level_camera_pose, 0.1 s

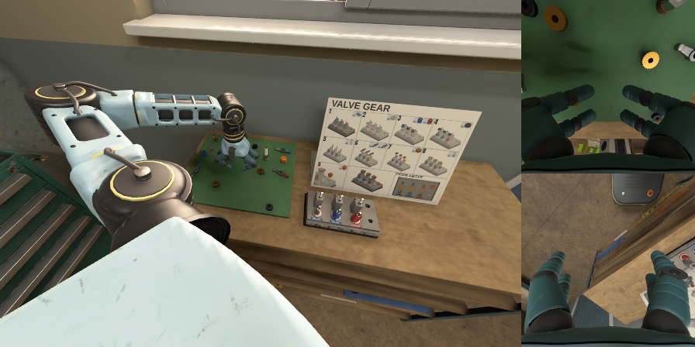R 417 260 -77, 0 100 0, -63 0 78, 112, tips 19 -66 131, 19 66 131, -19 66 131, -19 -66 131. L -76 492 437, 1 100 -1, 98 -1 -17, 31, tips 19 24 109, 19 -23 109, -19 -23 109, -19 24 109. Base. Head 51 50. Camera 564, 0 77 64, 100 0 0
R604565231500600500437500578112t500500500i500500500m500500500r500500500 L481623359501600499598499483031t500500500i500500500m500500500r500500500 B500500500 E500500

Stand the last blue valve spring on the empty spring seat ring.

L462626371500600500598500483031
